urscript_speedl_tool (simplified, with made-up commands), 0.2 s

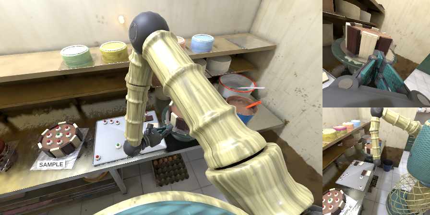R 46 629 491, 79 17 59, 60 1 -80, 0. Base. Camera 1641, 0 69 73, 100 0 0

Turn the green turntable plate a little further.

speedl(in_tool([0.005, 0.049, 0.076, -0.03, -0.34, 0.00]), a=5)
rq_move(255)
set_base([0.000, 0.000, 0.00])
